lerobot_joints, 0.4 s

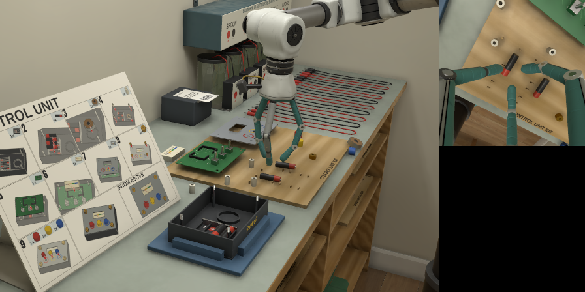R joints 71 36 -85 102 -107 87 -28, 449 -70 68, 0 0 -100, 6 -100 0, 34, tips 0 -23 200, 20 12 199, -21 12 199. Torso joints 457. Base. Camera 45 1179 616, 37 -85 -37, -91 -41 5
{"j1.pos": 71.0, "j2.pos": 36.3, "j3.pos": -85.3, "j4.pos": 101.9, "j5.pos": -106.6, "j6.pos": 86.8, "j7.pos": -27.8, "grip.pos": 20, "thumb_x.pos": 0.0, "thumb_y.pos": -23.5, "thumb_z.pos": 199.6, "index_x.pos": 20.3, "index_y.pos": 12.0, "index_z.pos": 199.4, "middle_x.pos": -20.6, "middle_y.pos": 12.0, "middle_z.pos": 199.3, "t1.pos": 457.1, "forward.pos": 0.0, "left.pos": 0.0, "turn_left.pos": 0.0}

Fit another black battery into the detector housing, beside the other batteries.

{"j1.pos": 67.9, "j2.pos": 35.6, "j3.pos": -86.9, "j4.pos": 99.5, "j5.pos": -109.6, "j6.pos": 83.5, "j7.pos": -28.7, "grip.pos": 20, "thumb_x.pos": 0.0, "thumb_y.pos": -23.5, "thumb_z.pos": 199.6, "index_x.pos": 20.4, "index_y.pos": 12.0, "index_z.pos": 199.4, "middle_x.pos": -20.7, "middle_y.pos": 11.9, "middle_z.pos": 199.3, "t1.pos": 457.1, "forward.pos": 0.0, "left.pos": 0.0, "turn_left.pos": 0.0}
